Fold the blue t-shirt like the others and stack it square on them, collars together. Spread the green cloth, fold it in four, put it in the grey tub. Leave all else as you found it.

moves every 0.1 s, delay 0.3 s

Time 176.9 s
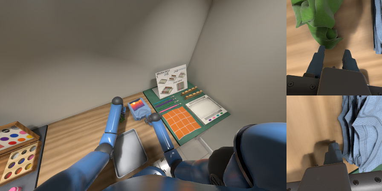C548 R505704362478589540459454579000e544654262 L447691363495600505600505499040e445642280

R499501500499500500500 L499501501
hold
hold
hold
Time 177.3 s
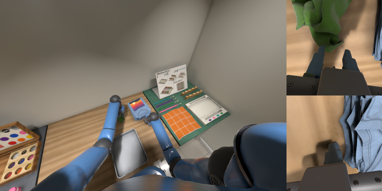C548 R504707362480590538459457580000e543654264 L446694365500600500600500507040e443639285

hold
R499500502
R498500504
R498499505
R497499506
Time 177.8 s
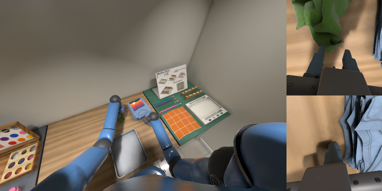C548 R504707362480590538459457580000e543654265 L446693365500600500600500507040e443639285

R496499507
R496500507
R496500507
R496500507
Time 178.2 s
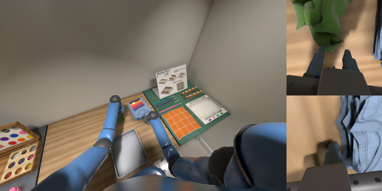C548 R503707365480590538459457580000e542654267 L446693365500600500600500507040e443639285

R496500508500501499500
R496500508
R496500508
R496500507
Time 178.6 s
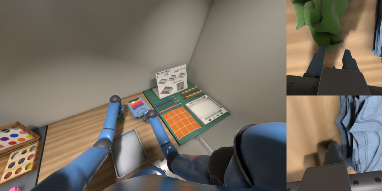C548 R501707368480591538459458581000e541653270 L446693365500600500600500507040e443639286

R496500507
R497500507
R497500506
R498500504
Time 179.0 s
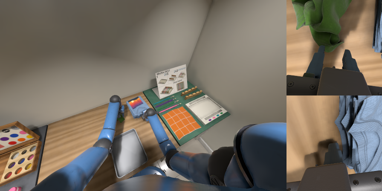C548 R500707371481591538459458581000e540652274 L446693365500600500600500507040e443639286

R499500503
hold
hold
hold
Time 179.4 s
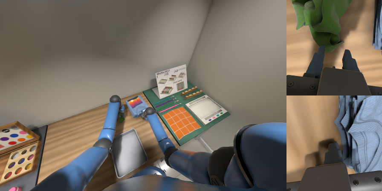C548 R499707373481591538459458581000e539651276 L446693365500600500600500507040e443639285

hold
R500500499 L500501500500500500506
R501500497 L499502500500500500511
R503499494 L497504500
R505498493 L496505500500500500517
R506497491 L496507499
R506496489 L496508499500500500523
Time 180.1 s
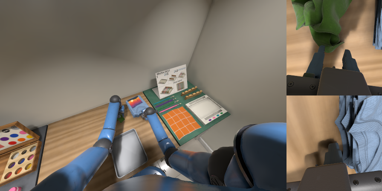C548 R499707373481591538459458581000e539652276 L446694365500600500600500507040e443639285

R505495488 L496509499
R505494488 L497509500
R505491488 L499509500
R505488488 L500509500
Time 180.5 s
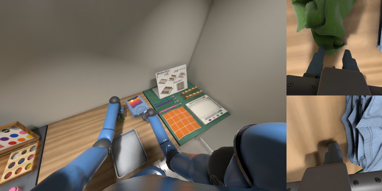C548 R501705369481591538459458581000e540653272 L444697365500600500600500507043e442639285

R504484488 L500509500
R504480487 L500510500
R503474487 L500510500
R502472487 L500509499
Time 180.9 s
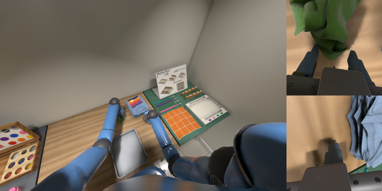C548 R503701364481591538459458581000e542654267 L443701365500600500600500507063e442639285

R502472489 L500509500
R502474491 L500508500
R501481493 L500505500
R501489496 L500504499
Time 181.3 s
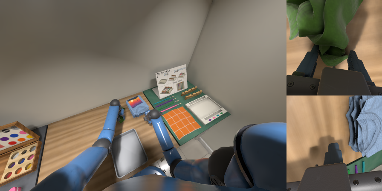C548 R505691358481591538459458581000e544654263 L443706365500600500600500507063e442639286

R501495498
L500500500
hold
hold
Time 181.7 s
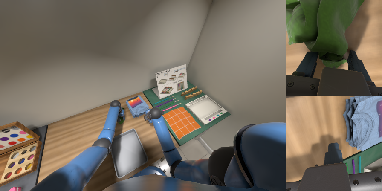C548 R505682355481591538459458581000e544654262 L443709365500600500600500507063e442639286

L500501500
hold
L500502500
hold
hold
L500503500
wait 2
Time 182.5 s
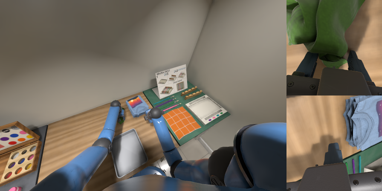C547 R505682355481591538459458581000e544654262 L443709366500600500600500507063e442639286

L500503499499500499492
hold
hold
L500503499500500500500
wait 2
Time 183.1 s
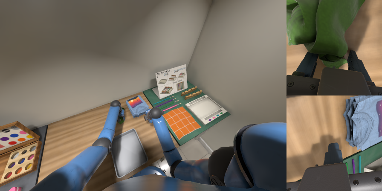C547 R505682355481591538459458581000e544654262 L443709366500600500600500507062e442638287

L501503499499500499496
hold
hold
hold
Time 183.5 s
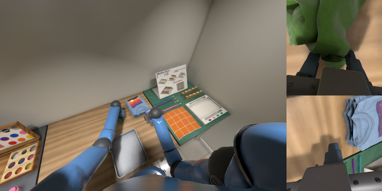C547 R505682355481591538459458581000e544654262 L443709366499600500600501507052e442639287

L500504499500500499494
hold
L501503499
hold
L501504499499500499494
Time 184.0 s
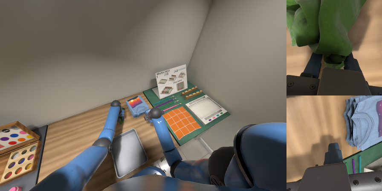C547 R505682355481591538459458581000e544654262 L443709366499600500600501508046e442639287

hold
hold
hold
L501504499500500499495
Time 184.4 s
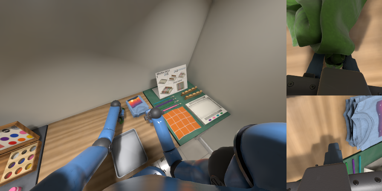C547 R505682355481591538459458581000e544654262 L443709366499600500600501508040e442639287

hold
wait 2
L500503499499501499494
hold
hold
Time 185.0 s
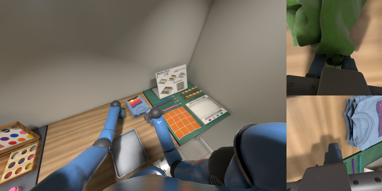C547 R505682355481591538459458581000e544654262 L443709366500600501600500508036e442639287

hold
L501503499499500500495
hold
hold
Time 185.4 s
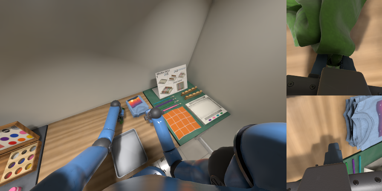C547 R505682355481591538459458581000e544654262 L443709366500600500600500507030e442639287

L501503499500500499500
L501503499500500499494
hold
hold
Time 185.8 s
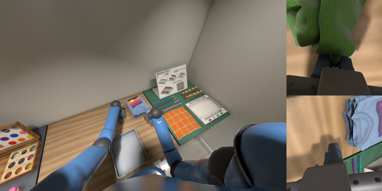C547 R505682355481591538459458581000e544654262 L443709366499600500600501507025e442638287

hold
L500503499499500500495
hold
hold
hold
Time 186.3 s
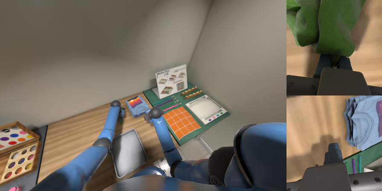C547 R505682355481591538459458581000e544654262 L443709366500600500600500507016e442639287

L500503499500500499493
hold
hold
L501504499
L501504499499500500497
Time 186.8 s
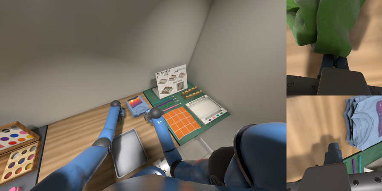C547 R505682355481591538459458581000e544654262 L443709366500600500600500507009e442639287

L500503499499500500504
hold
hold
L501504499500500500490
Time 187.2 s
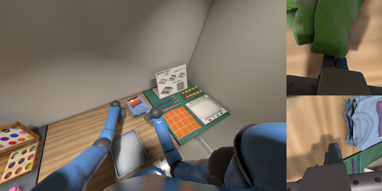C547 R505682355481591538459458581000e544654262 L443709366500600500600500507008e442639287

hold
L500503499
hold
hold
hold
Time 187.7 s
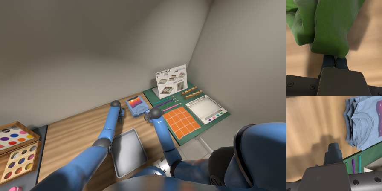C547 R505682355481591538459458581000e544654262 L443709366499600500600501507008e442639287

hold
hold
hold
L501502499
hold
L500503500
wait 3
L500499500500500500500
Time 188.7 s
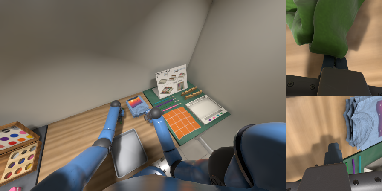C548 R505682355481591538459458581000e544654262 L443709366500600500600500507008e442639286

L499497500
L498492500501500500500
L497486500503500501500
L497481501504500501500
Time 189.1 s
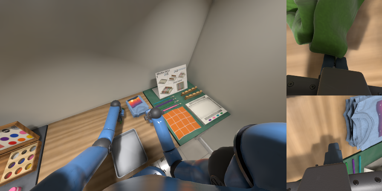C548 R505682355481591538459458581000e544654262 L443708365500600500600500507007e442639286

L496478501503500501500
L495476501503500501500
L495476502503499502500
L495476503503499502500
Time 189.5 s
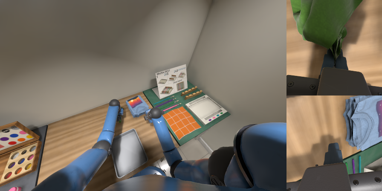C548 R505682355481591538459458581000e544654262 L442702366499600505600501507007e442641283

L495476502504500501500
L494475502505500501500
L494474502505500502500
L493473503506499502500
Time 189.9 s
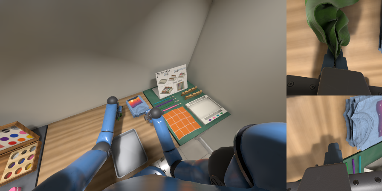C548 R505682355481591538459458581000e544654262 L439691367496599510600503508007e442642282

L493472504506499502500
L492471505507499503500
L491470505507499503500
L491470504507499503500
